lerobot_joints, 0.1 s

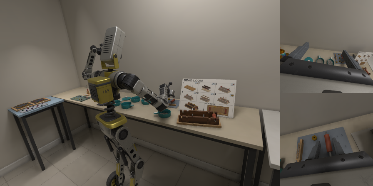R joints 40 17 -44 83 -164 60 30, 626 -88 77, 73 16 -67, 23 -97 1, 40. L joints -26 83 101 127 98 -97 -139, 298 384 525, 90 -4 -43, 4 -98 18, 110. Torso joints 466. Base. Camera -473 -974 592, 59 75 -31, 76 -64 -11
{"right_j1.pos": 40.3, "right_j2.pos": 16.7, "right_j3.pos": -43.9, "right_j4.pos": 82.8, "right_j5.pos": -164.4, "right_j6.pos": 59.9, "right_j7.pos": 29.8, "right_grip.pos": 36, "left_j1.pos": -26.1, "left_j2.pos": 82.7, "left_j3.pos": 101.0, "left_j4.pos": 127.2, "left_j5.pos": 98.4, "left_j6.pos": -96.7, "left_j7.pos": -139.0, "left_grip.pos": 100, "t1.pos": 466.1, "forward.pos": 0.0, "left.pos": 0.0, "turn_left.pos": 0.0}

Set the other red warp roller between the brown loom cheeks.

{"right_j1.pos": 40.6, "right_j2.pos": 16.8, "right_j3.pos": -44.2, "right_j4.pos": 82.0, "right_j5.pos": -163.9, "right_j6.pos": 59.2, "right_j7.pos": 29.9, "right_grip.pos": 36, "left_j1.pos": -26.1, "left_j2.pos": 82.7, "left_j3.pos": 101.0, "left_j4.pos": 127.1, "left_j5.pos": 98.4, "left_j6.pos": -96.7, "left_j7.pos": -139.0, "left_grip.pos": 100, "t1.pos": 466.1, "forward.pos": -0.1, "left.pos": 0.0, "turn_left.pos": 0.0}
